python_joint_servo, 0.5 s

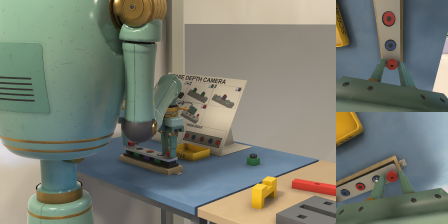R joints 4 -4 -8 108 121 139 -12, 352 -183 67, 0 -1 -100, -57 -82 1, 35. L joints 46 2 -65 70 74 -109 -38, 434 -4 67, -1 0 -100, -76 65 0, 35. Torso joints 423. Base. Camera -1105 -790 496, 91 38 -18, 38 -92 -1
right.servo_j([0.065, -0.075, -0.136, 1.879, 2.119, 2.430, -0.213])
right.gripper.move(0.035)
left.servo_j([0.807, 0.039, -1.139, 1.222, 1.295, -1.902, -0.668])
left.gripper.move(0.035)
torso.move(0.423)
base.move(0.000, 0.000, 0.000)

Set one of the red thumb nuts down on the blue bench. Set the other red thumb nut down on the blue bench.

right.servo_j([0.063, -0.088, -0.123, 1.881, 2.106, 2.431, 0.825])
left.servo_j([0.868, 0.060, -1.240, 1.218, 1.356, -1.837, -1.744])
